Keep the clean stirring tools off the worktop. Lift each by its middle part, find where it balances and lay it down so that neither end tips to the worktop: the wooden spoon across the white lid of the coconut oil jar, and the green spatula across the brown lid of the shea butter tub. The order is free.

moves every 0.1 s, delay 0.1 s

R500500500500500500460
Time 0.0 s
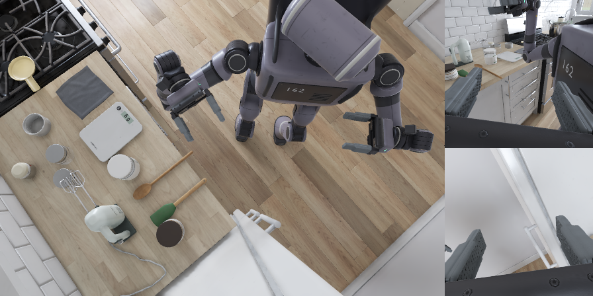C580 R488670297550508414417530454094e450737346 L592691302402506517518518597094e669753313

R498505496502502500460
R495512491505506501460
R492520485508509501500
R489526480510512501468
R488530477511515502500
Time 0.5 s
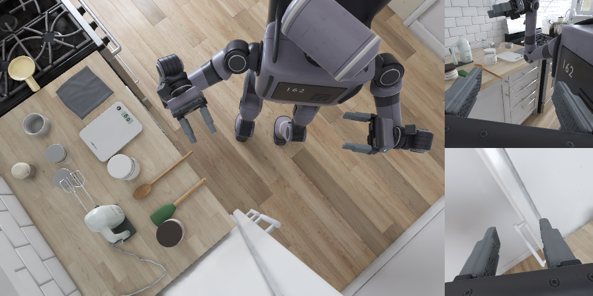C580 R486676292542516410412533465054e450737348 L592691302402506517518518597094e669753313

R487531477512515502500
R487531478512515502500
R486531478512515502500
R487531478512515501500
R487530479512515501500
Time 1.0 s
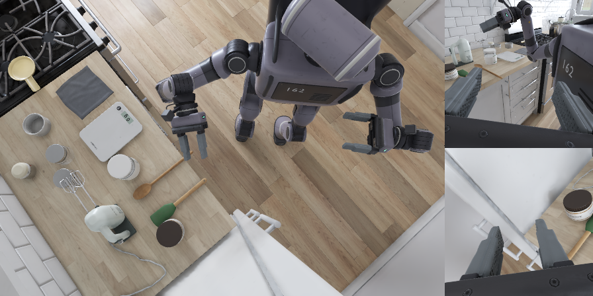C580 R479693280515537408406534498045e447736354 L592691302402506517518518597094e669753313

R487530479512515502500e494485499
R486530479512515502500e496485493
R487530480512515501500
R487530481512515501500
R487530481512515502500
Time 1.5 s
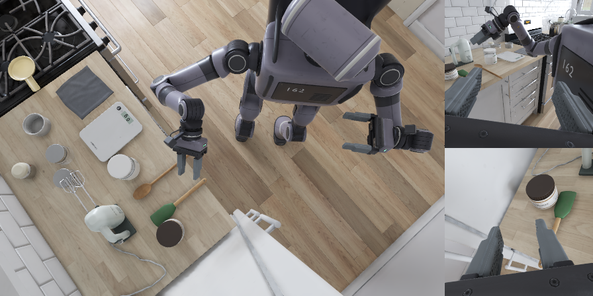C580 R472709268489557419409528532045e444729353 L592691302402506517518518597094e669753313

R487531480512515502500
R488530481512515501500e510498474
R488530482512515501500e507493478
R488531483512515502500e506490480
R488531484512515502500e506490481
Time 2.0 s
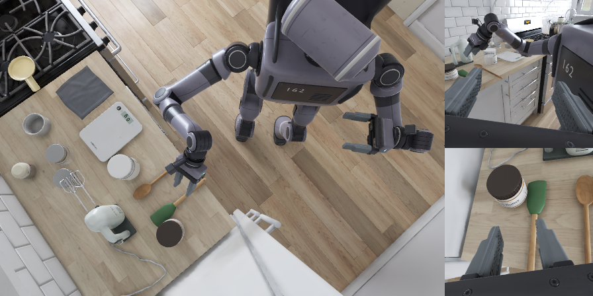C580 R465726258467573440422515561045e448727341 L592691302402506517518518597094e669753313

R487532485511514501500e507491482
R486534486511513501500e507492484
R488532489508509501500e504493490
R491526491503504501500e500497498
R494517495500501500500
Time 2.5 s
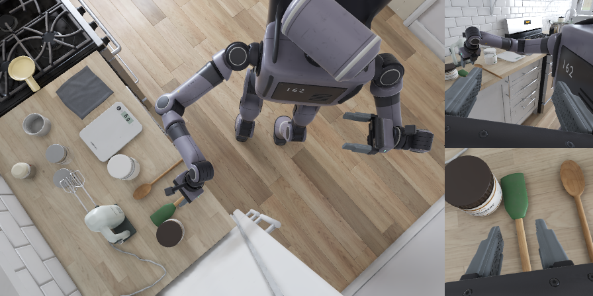C580 R458743250454581463437500578045e451722332 L592691302402506517518518597094e669753313

hold
hold
hold
R500500500
R499503499
R498513496
